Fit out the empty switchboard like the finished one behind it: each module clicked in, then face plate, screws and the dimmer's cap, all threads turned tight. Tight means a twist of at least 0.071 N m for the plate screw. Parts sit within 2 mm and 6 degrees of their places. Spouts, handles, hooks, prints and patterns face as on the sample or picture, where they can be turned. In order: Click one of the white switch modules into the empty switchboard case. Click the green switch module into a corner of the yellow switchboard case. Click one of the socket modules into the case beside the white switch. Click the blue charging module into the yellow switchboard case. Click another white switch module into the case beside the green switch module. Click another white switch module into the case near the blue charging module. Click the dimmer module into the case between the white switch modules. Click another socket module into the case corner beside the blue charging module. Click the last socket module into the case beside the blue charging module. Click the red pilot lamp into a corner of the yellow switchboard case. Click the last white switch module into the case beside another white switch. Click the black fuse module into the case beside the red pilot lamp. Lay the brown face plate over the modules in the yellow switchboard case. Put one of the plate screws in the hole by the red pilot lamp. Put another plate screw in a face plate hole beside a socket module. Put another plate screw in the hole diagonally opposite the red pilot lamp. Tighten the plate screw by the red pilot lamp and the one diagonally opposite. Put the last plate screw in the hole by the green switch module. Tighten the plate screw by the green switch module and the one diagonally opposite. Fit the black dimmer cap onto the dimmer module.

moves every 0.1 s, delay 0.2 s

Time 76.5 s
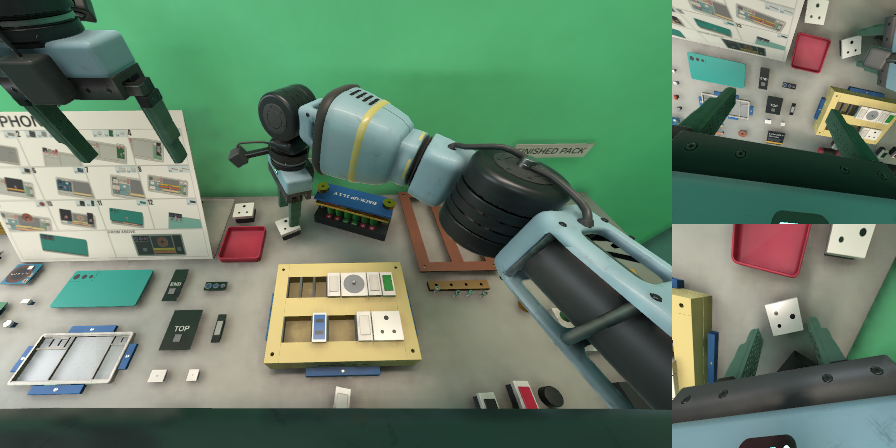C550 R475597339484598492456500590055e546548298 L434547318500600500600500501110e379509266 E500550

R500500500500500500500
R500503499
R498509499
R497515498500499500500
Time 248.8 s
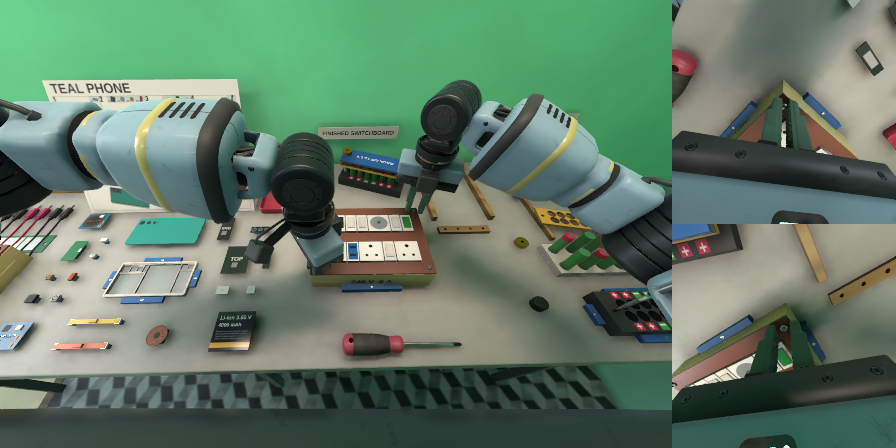C550 R545597343500600500599501489016e600556291 L491599306500600500447500585007e416531296 E500550

R500500500499447500500
R500500500500447500500
R500501500500446500500e502494500
R500500500500446500500
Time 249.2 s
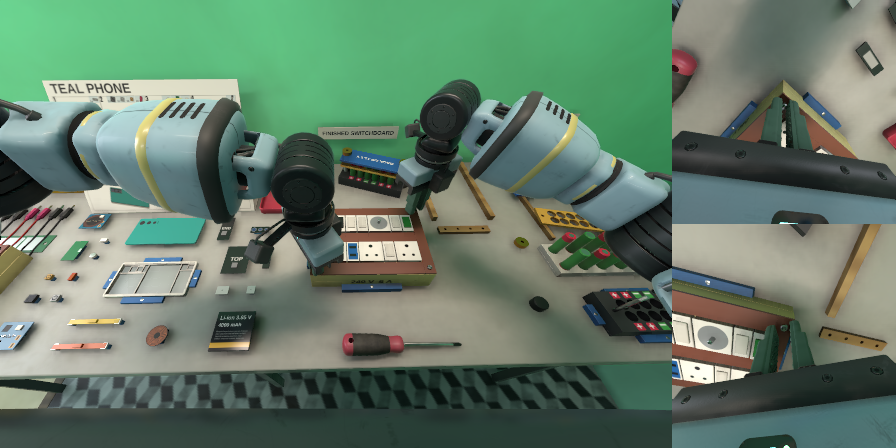C550 R545597343499600500577501563016e600555291 L491599306500600500447500585007e416531296 E500550

R500500500500447500500
R500500500500449500500
R501503500500459500500
R501506500500472500500
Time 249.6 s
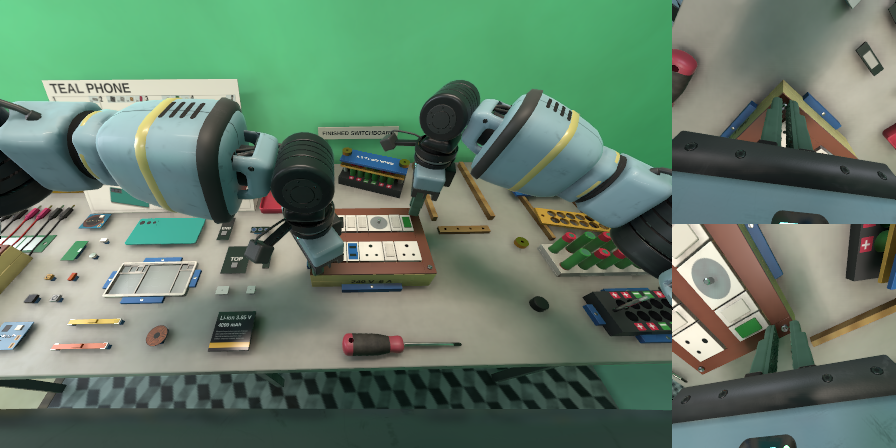C550 R545597343500600500510500600016e601553291 L491599306500600500447500585007e416531296 E500550

R500505500500485500500
hold
hold
hold
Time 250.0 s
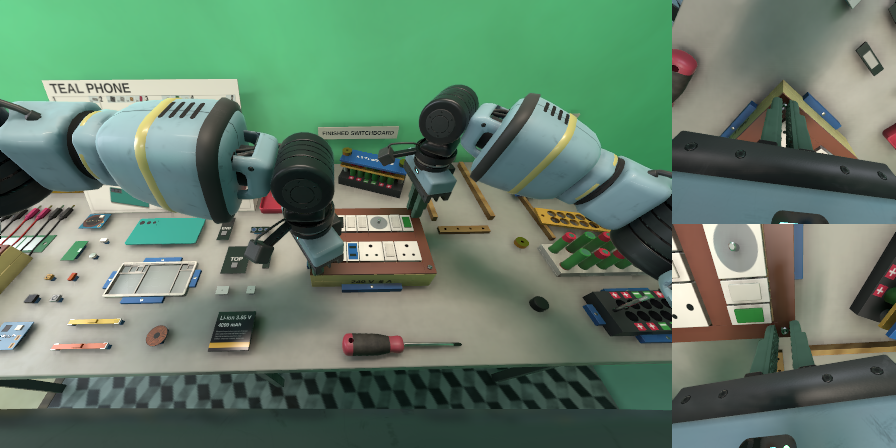C550 R545599343500600500483500598016e601554291 L491599306500600500447500585007e416531296 E500550

R500500500500501500484
hold
hold
hold
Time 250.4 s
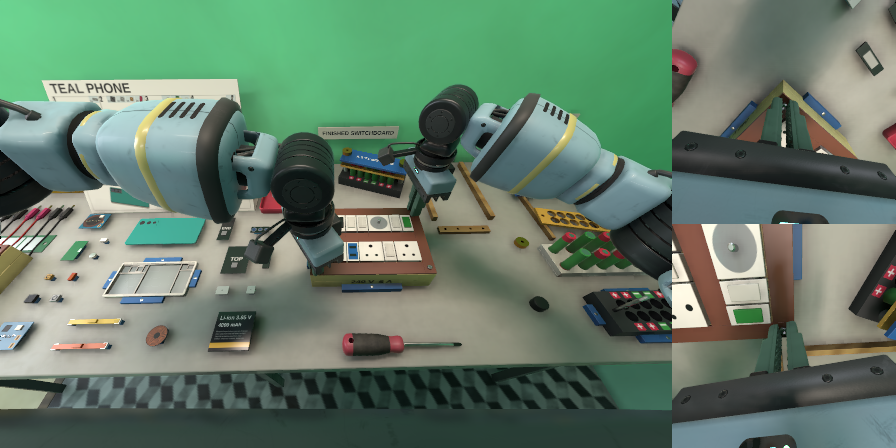C550 R545599343500600500483500599007e601554291 L491599306500600500447500585007e416531296 E500550

R500501500499511500500
R500501500499531500500e500499500
R500501500500545500500
R500501500500550500500
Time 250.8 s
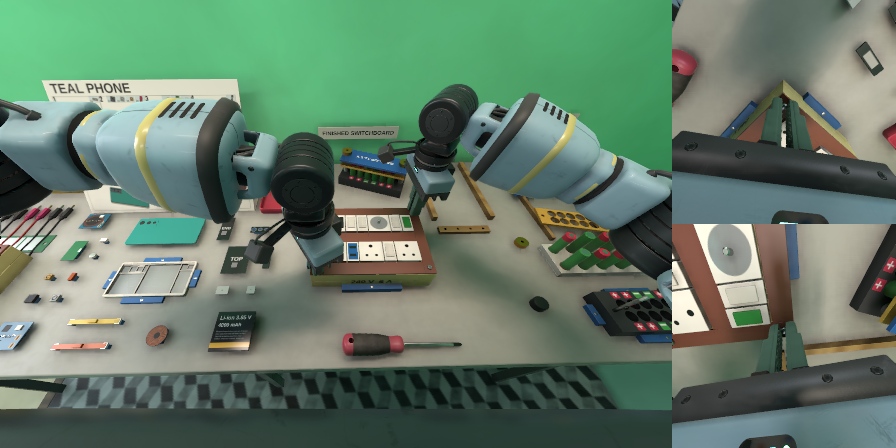C550 R545599343499600499504501600007e601553291 L491599306500600500447500585007e416531296 E500550

R500501500500551500500
R500501500500551500500
R500501500500551500500e499503500
R500501500500551500500
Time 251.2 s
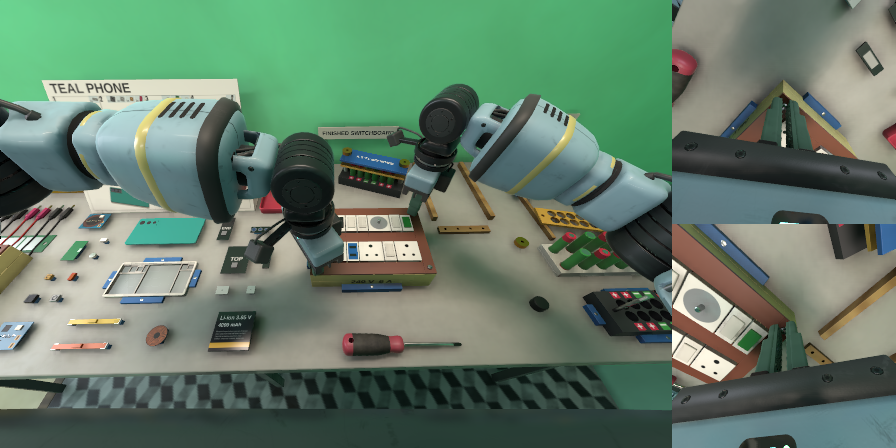C550 R545599343499600500571500571007e601555291 L491599306500600500447500585007e416531296 E500550

R500501500500544500500
R500501500500534500500
R500501500500524500500e500500500
R500501500500515500500
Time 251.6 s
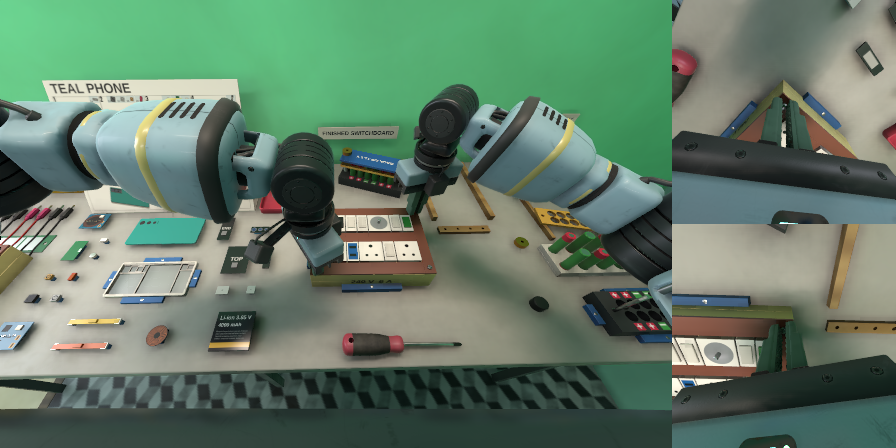C550 R545599343500600500599500515007e600557291 L491599306500600500447500585007e416531296 E500550

R500501500500508500500
R500501500500504500500
hold
hold
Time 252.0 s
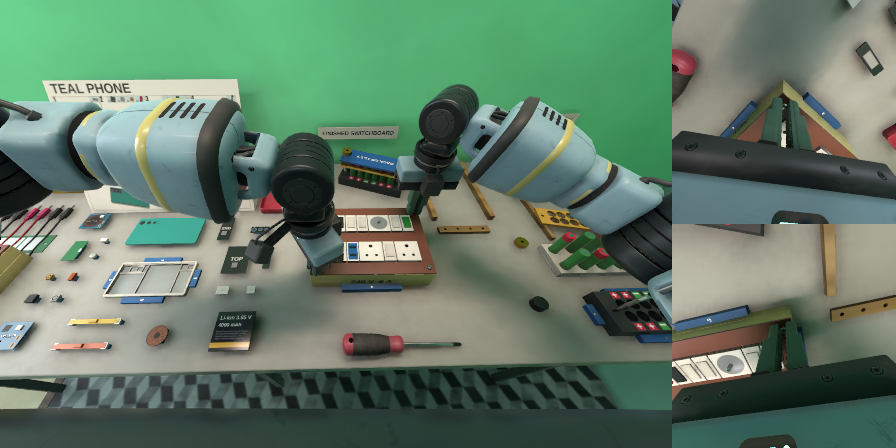C550 R545599343500600500600500500007e600557291 L491599306500600500447500585007e416531296 E500550

R500501500500524500500
R500501501500549500500
R500501501500559501500e500504499
R500501501501558500500
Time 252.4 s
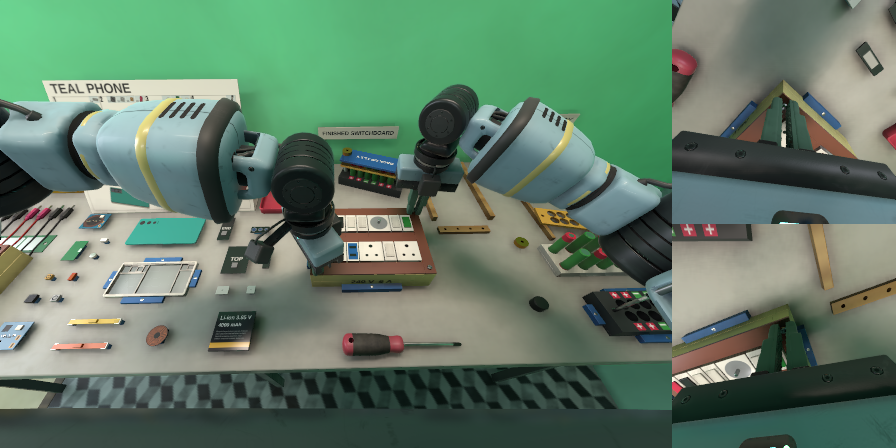C550 R545599343500600500594500466007e600558291 L491599306500600500447500585007e416531297 E500550

R500501500501546500500
R500501500500531500500
R500501500500520500500
R500501500500512500500
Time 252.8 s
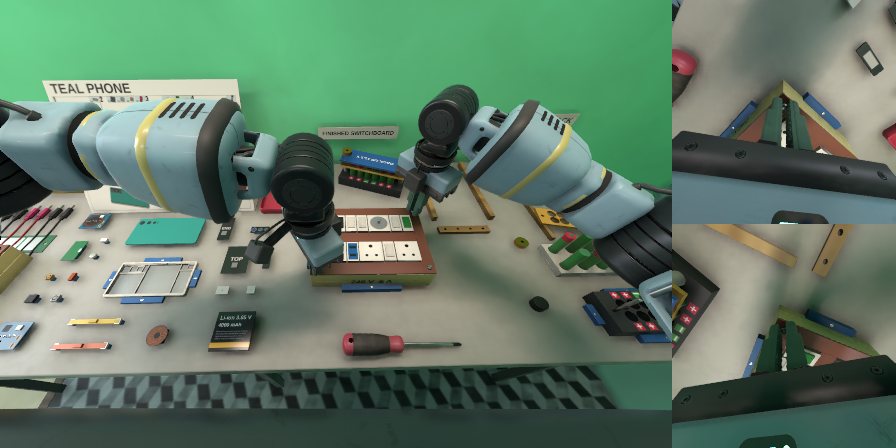C550 R545599343500600501552501415007e599559291 L491599306500600500447500585007e416531296 E500550

R500501500500506500500
hold
hold
R500501500500501500531 L500501500500500500510
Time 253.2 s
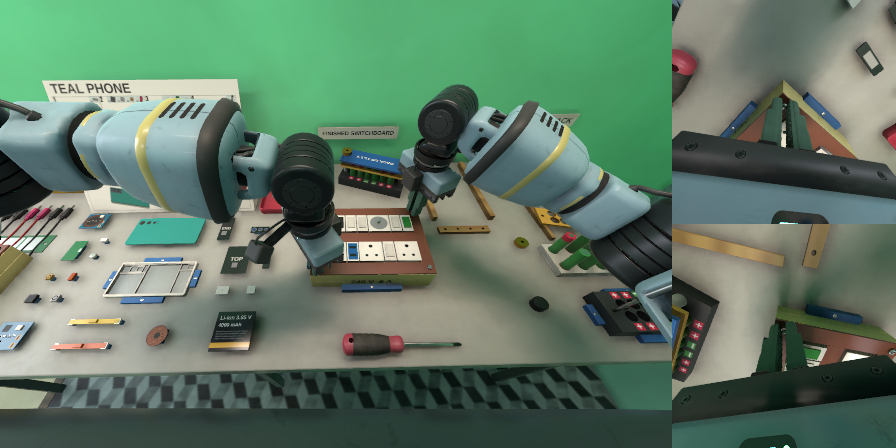C550 R545599343500600501542500409006e599560291 L491599306500600500447500585007e416531296 E500550

L500501500500500500509
hold
hold
R501498500 L500499500
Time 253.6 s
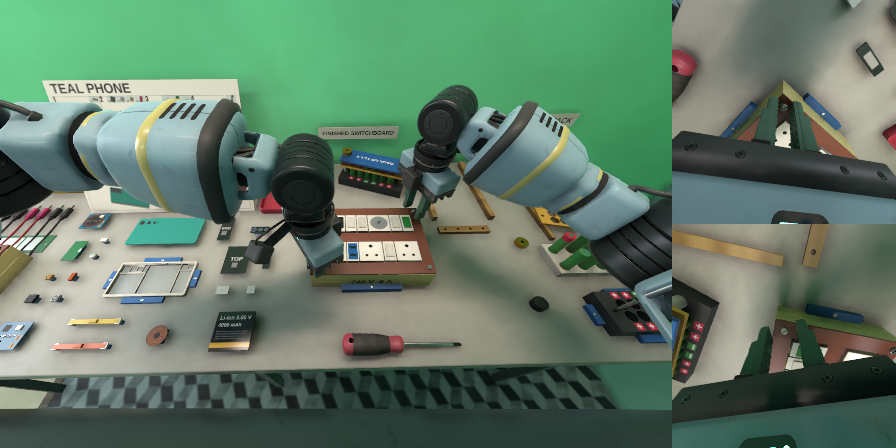C550 R545599343500600501541500409037e599560291 L491599306500600500447500585016e416531296 E500550

R502491498 L500492498
R505484495e508487499 L499484494e497488497
R515486486500499500500e522483492 L495479481e493484495
R526493475500498501500e533491483 L492478469e490484494
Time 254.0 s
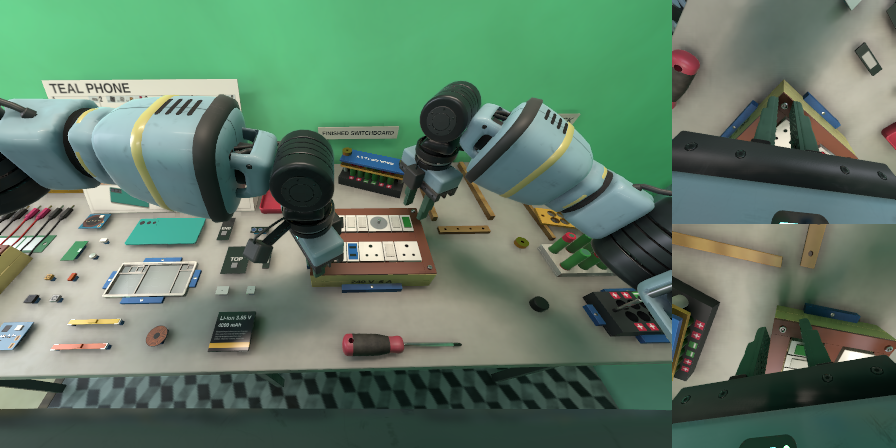C550 R546595342500600501542500409037e601558290 L491596305500600500447500585016e416529296 E500550

R537500465500498501500e542500472 L491481462e489486494
R543503459499498500500e546502464 L492484461e491487494
R546505456499497500500 L492488467e494489495
R545506456 L493491474
